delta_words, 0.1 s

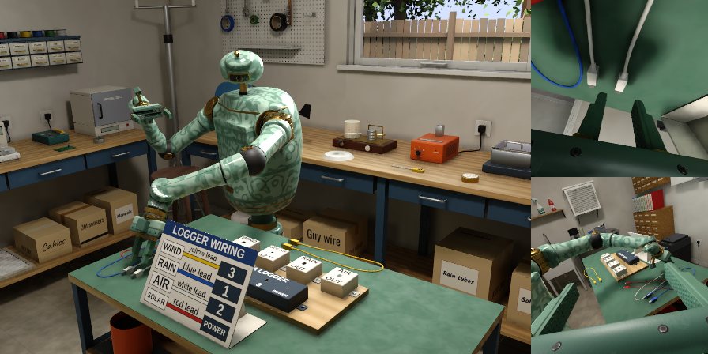R -439 360 1938, 47 9 -88, -88 6 -47, 110. L -391 671 1359, -30 81 -51, 86 0 -52, 33. Base. Camera 1603, -1 30 95, 100 3 0

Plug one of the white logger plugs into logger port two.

R right 0 L left 1 down 22 tipnear 2 cw 1 tipleft 2 B500500500
